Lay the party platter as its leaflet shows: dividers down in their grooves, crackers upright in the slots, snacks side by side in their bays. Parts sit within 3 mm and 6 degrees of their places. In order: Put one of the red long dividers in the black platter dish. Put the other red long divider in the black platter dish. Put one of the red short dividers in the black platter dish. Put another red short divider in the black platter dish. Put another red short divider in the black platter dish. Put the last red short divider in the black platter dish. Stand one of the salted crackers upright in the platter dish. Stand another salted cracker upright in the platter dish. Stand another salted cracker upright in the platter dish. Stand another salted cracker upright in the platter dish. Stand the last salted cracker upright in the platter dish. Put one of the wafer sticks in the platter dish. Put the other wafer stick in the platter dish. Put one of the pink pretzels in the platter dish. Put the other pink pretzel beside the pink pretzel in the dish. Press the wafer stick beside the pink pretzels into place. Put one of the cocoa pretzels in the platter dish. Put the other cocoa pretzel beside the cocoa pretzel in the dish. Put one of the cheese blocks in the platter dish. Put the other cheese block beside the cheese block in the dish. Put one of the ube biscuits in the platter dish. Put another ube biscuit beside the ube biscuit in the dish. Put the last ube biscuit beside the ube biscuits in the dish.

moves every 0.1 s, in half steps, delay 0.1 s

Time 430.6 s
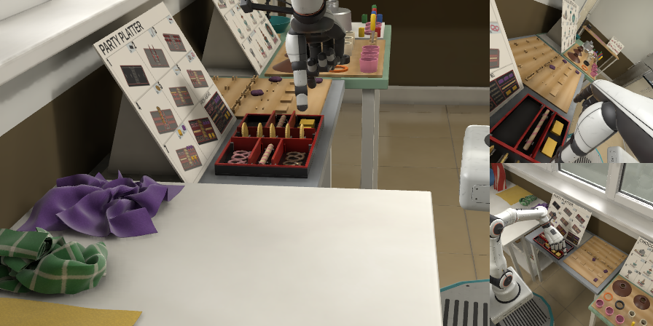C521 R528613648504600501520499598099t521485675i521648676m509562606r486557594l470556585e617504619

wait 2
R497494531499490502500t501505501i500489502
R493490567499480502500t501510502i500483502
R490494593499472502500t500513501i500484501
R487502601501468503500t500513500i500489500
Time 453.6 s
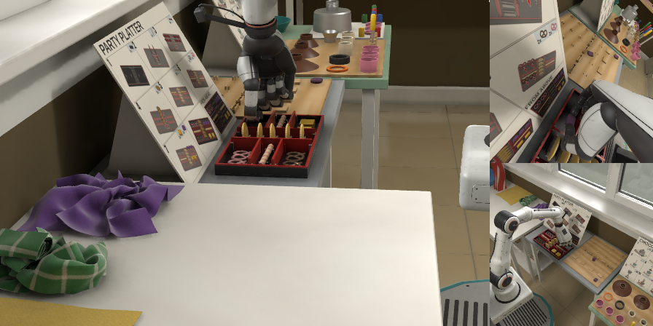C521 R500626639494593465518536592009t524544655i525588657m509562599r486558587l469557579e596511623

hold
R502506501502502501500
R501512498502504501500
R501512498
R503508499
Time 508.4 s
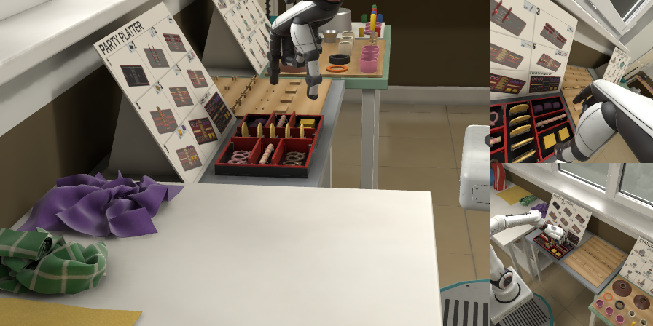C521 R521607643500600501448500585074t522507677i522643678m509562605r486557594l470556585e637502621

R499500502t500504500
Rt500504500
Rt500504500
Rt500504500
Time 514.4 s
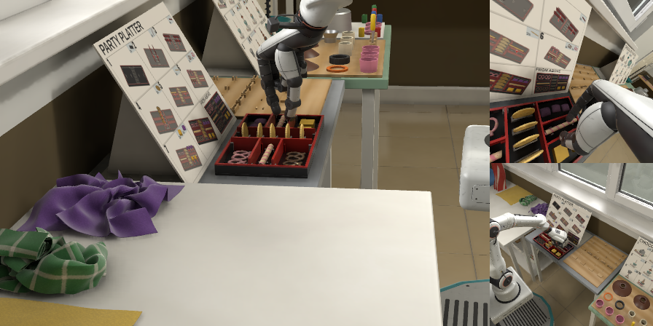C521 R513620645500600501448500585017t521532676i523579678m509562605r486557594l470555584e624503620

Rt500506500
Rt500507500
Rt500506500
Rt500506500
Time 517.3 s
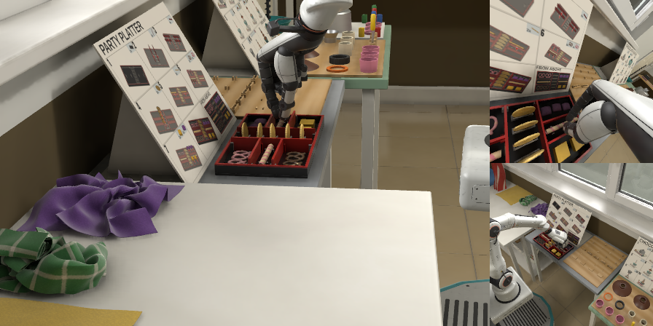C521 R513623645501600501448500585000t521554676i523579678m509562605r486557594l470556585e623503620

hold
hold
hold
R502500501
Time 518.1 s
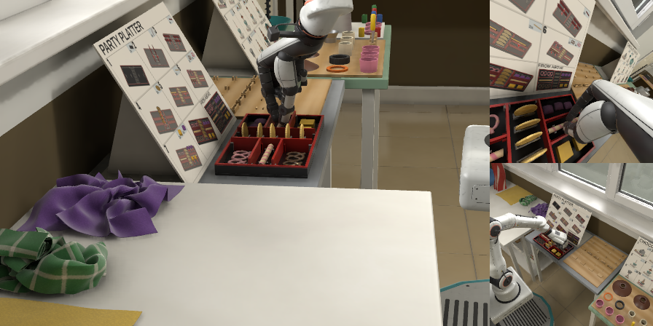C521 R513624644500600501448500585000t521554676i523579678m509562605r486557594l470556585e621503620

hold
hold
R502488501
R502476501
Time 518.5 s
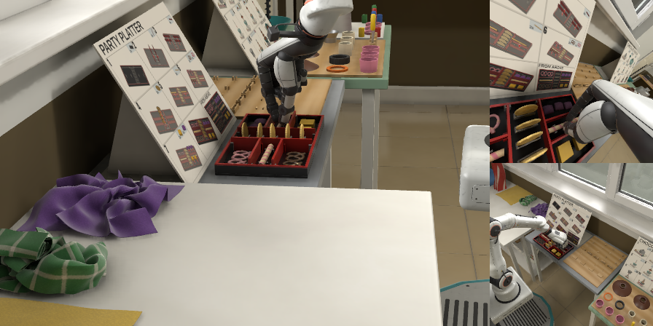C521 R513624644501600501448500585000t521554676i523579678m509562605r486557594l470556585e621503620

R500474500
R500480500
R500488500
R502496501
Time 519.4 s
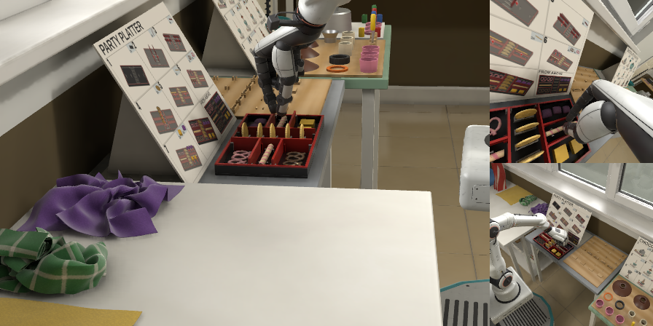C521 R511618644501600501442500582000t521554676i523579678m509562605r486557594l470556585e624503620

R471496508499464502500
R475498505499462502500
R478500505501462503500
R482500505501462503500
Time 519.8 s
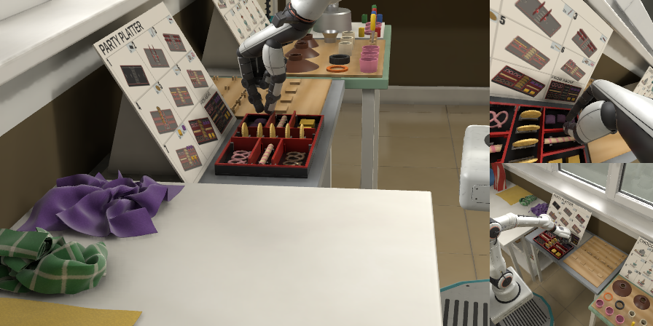C521 R505618645502600501422501563000t521554676i523579678m509562605r486557594l470556585e623503621

R487500506499462502500
R493500503499464502500
R499502502499466502500
R495506504498472503500
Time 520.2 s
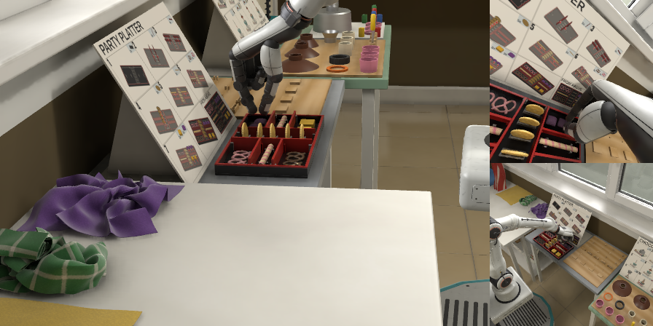C521 R502619646502600501408501539000t521554676i523579678m509562605r486557594l470556585e622503623

R486510507498480503500
R488508507499490502500
hold
hold
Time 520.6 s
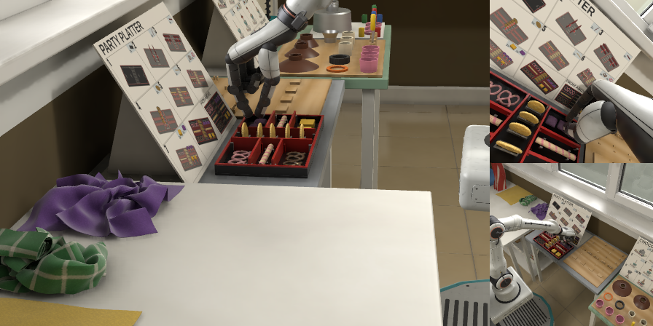C521 R500621647501600500404501526000t521554676i523579678m509562605r486557594l470556585e620504624

hold
hold
R502512501
R502524501
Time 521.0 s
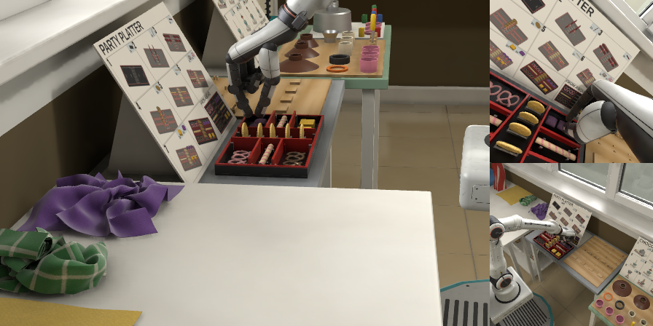C521 R500621647500600500404500527000t521554676i523579678m509562605r486557594l470556585e620504624

R503524499
R503514499501496503500
R503506499501488503500
R503500499500484500500
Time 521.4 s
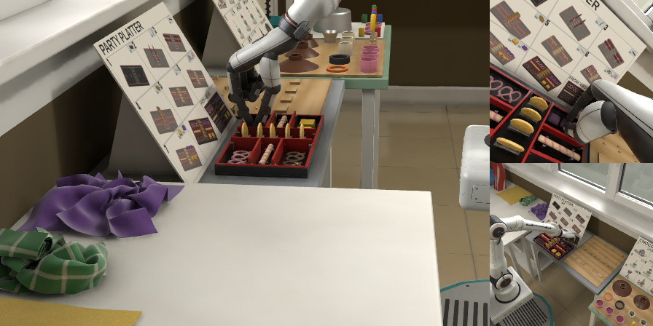C521 R500626646500600500403500524000t522554676i523579678m509562605r486557594l470556585e617504624

R504500498500486500500
R504500498500488500500
R503500499500492500500
R500500500500496500500
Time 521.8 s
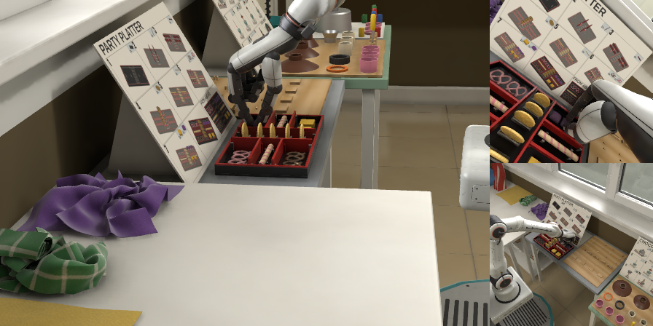C521 R500626646500600501401500514000t522554676i523579678m509562605r486557594l470556585e617504625

hold
Rt499500501
hold
hold
R503500499
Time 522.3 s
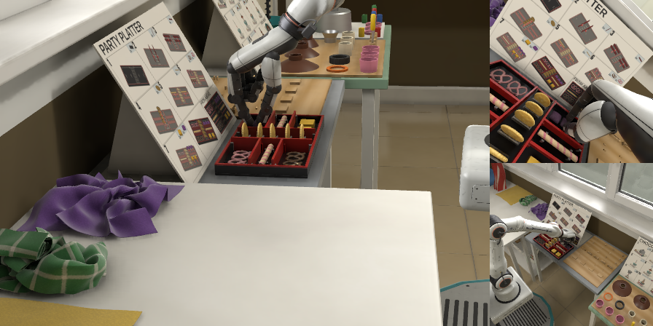C521 R500626646500600501401500513000t521554677i523579678m509562605r486557594l470556585e617504625

Ri500499499
R502498501
R502488501t500499499
R502476501
R500474500
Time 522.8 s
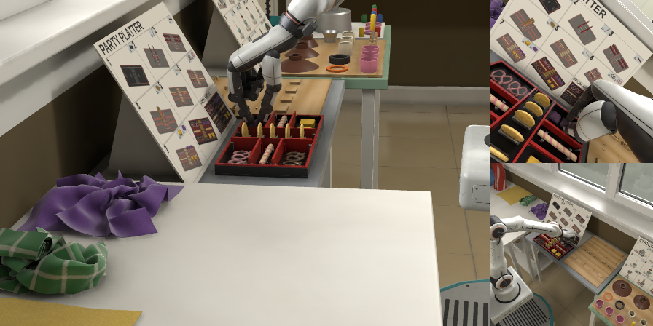C521 R500624646500600501401500513000t521554677i523578678m509562605r486557594l470556585e618504625

R501480498i500501501
R503490499
Rt500501500
hold
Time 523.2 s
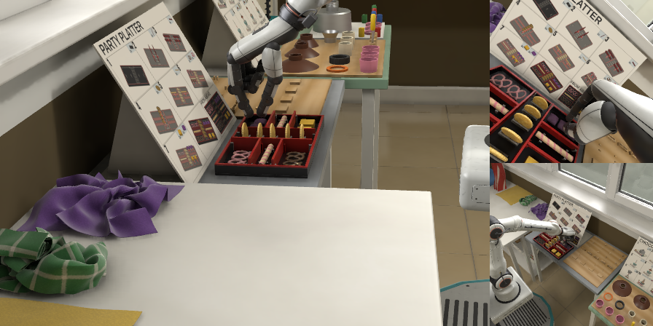C521 R500621646500600501401500513000t521554676i523579679m509562605r486557594l470556585e620504624

hold
R506492520499504502500
R510490540499510502500
R511496545498512499500
R509506537501508498500
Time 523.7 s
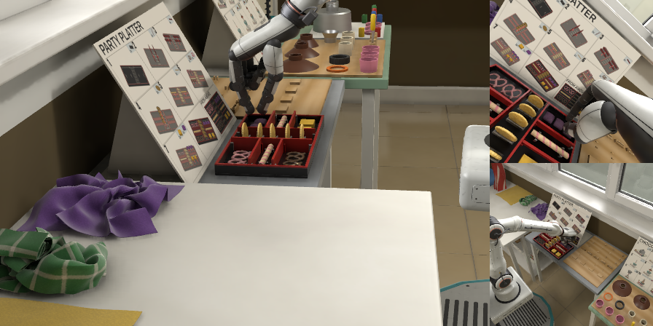C521 R501620650499600500401499516000t521554676i523579679m509562605r486557594l470556585e621503625

R506508520
R505502508
R503498502500500500500
hold
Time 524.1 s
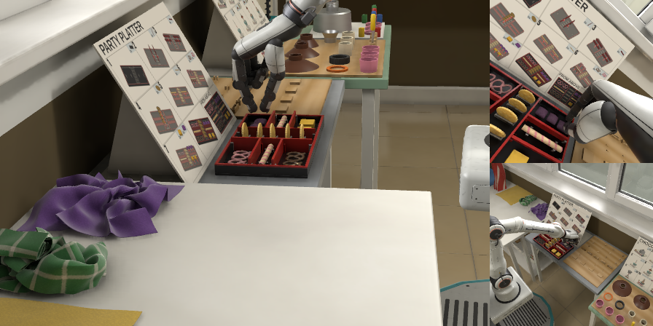C521 R502621655500600500402500520000t521554676i523579679m509562605r486557594l470556585e620504625

hold
R501514498
R501526498
R500526500
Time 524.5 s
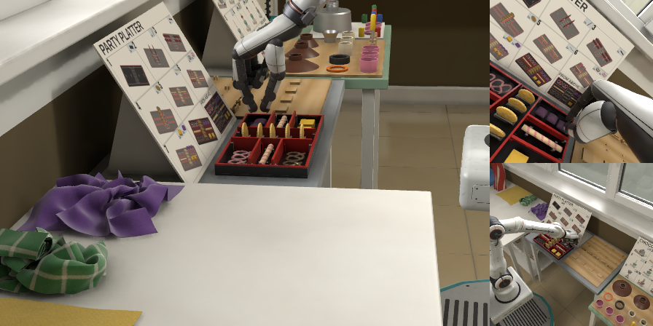C521 R503622655500600500402500520000t521554676i523579679m509562605r486557594l470556585e620504626

R500514500500498500500
R498504499500496500500
R498500499500494500500
hold
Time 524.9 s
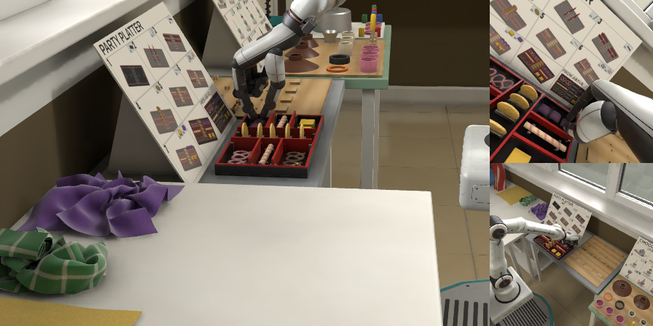C521 R502626655500600500402500518000t521554676i523579679m509562605r486557594l470556585e617504626

Rt501499501
R500500500499500502500
hold
hold
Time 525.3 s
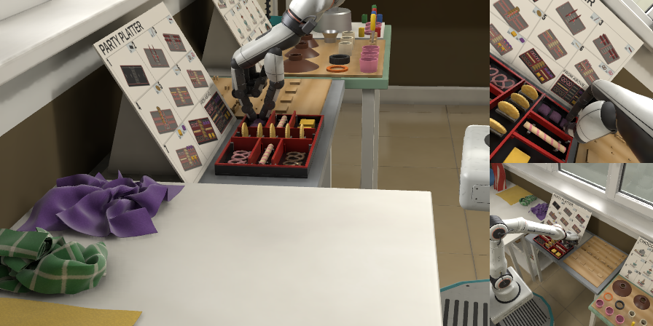C521 R502626655500600500401500516000t521554677i523579679m509562605r486557594l470556585e617504627

hold
R503478499t501494500i499505500
R503450499t501487500i499510500
R505426496500508500500t500484499i498515499
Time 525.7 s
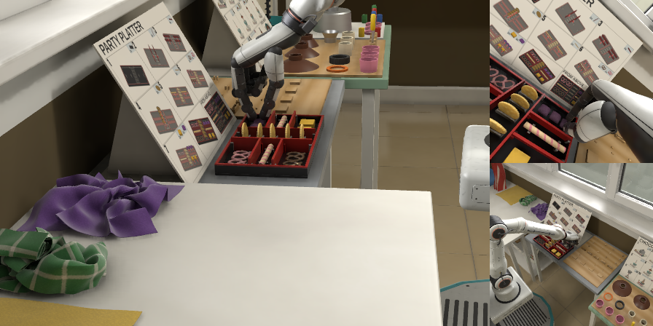C521 R502624655500600500401500516000t522553677i523580678m509562605r486557594l470556585e618504626

R511420490500516500500t500487500i499514500
R516430486501524498500
R521448482499530497500t500497500
R520462480499532497500
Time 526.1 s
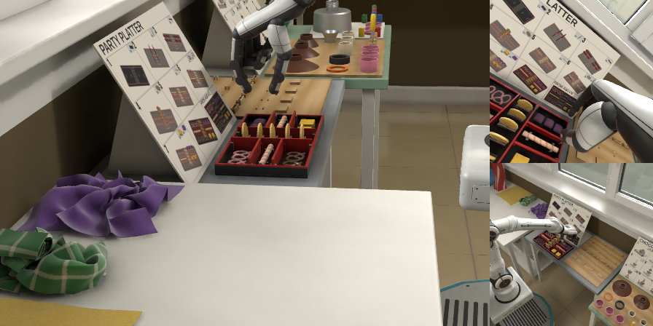C521 R504609653500600500404500527021t522537677i522596678m509562605r486557594l470556585e628503623

R520470480501534498500
R519474481501534498500
R520478484501532498500
R516484486501526498500
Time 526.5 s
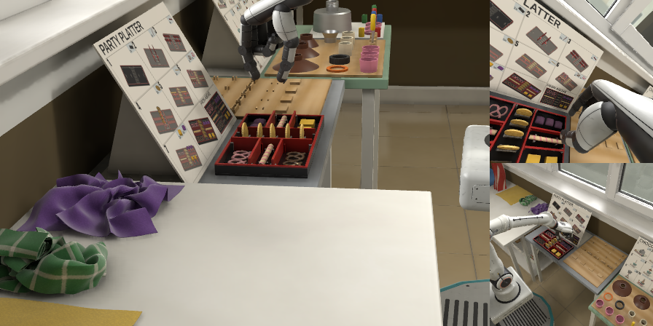C521 R508602649500600500414500551022t522536677i522597678m509562605r486557594l470556585e636502620

R511488490501518498500
R506492494501512498500
R505494496501508498500
hold
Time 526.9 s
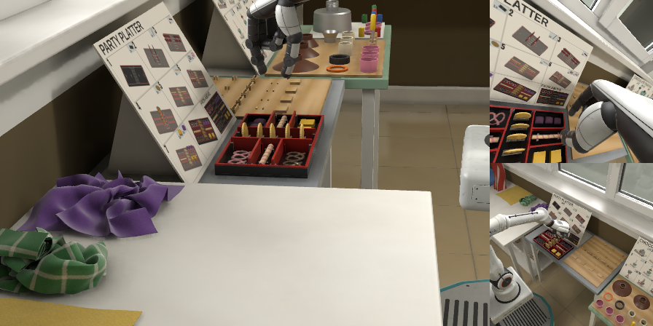C521 R511599647500600501423499564022t522536677i522597678m509562605r486557594l470556585e638502620

hold
hold
hold
hold
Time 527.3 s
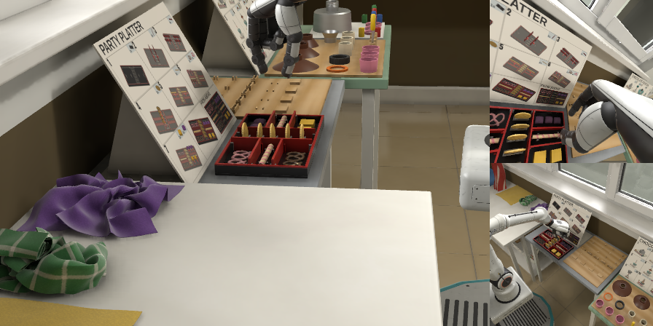C521 R511599646500600501424500565022t522536677i522597678m509562605r486557594l470556585e637502620

hold
hold
hold
hold
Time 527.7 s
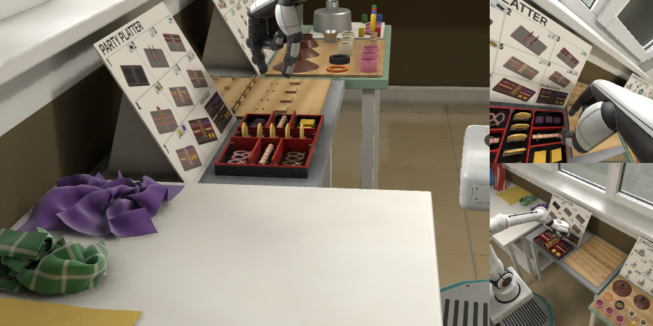C521 R511599646500600501424500565022t522536677i522597678m509562605r486557594l470556585e637502620

hold
hold
hold
hold
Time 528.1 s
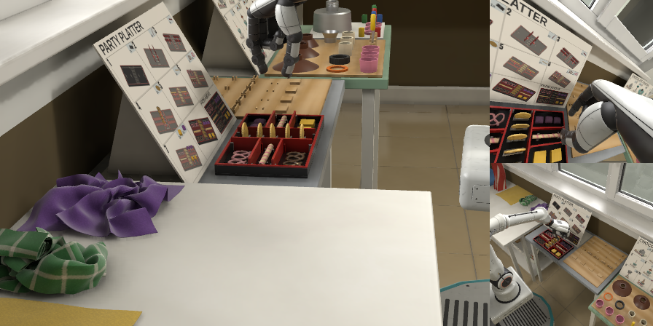C521 R511599646500600501424500565022t522536677i522597678m509562605r486557594l470556585e637502620

done
